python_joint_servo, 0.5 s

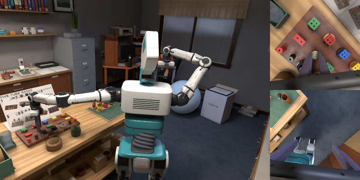R joints 148 35 -108 102 -41 99 -117, 341 -149 407, 0 0 -100, 0 -100 0, 128. L joints 95 116 -104 54 -86 80 -137, 52 801 61, 0 0 -100, 96 27 0, 21. Torso joints 378. Base. Camera -1086 44 884, 93 3 -37, 5 -100 5
right.servo_j([2.588, 0.616, -1.889, 1.776, -0.722, 1.726, -2.050])
right.gripper.move(0.128)
left.servo_j([1.650, 2.025, -1.821, 0.937, -1.493, 1.405, -2.385])
left.gripper.move(0.021)
torso.move(0.378)
base.move(0.000, 0.000, 0.000)

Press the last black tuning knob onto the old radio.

right.servo_j([2.586, 0.620, -1.891, 1.786, -0.726, 1.718, -2.047])
left.servo_j([1.668, 2.024, -1.816, 0.932, -1.511, 1.418, -2.386])
left.gripper.move(0.045)
torso.move(0.381)
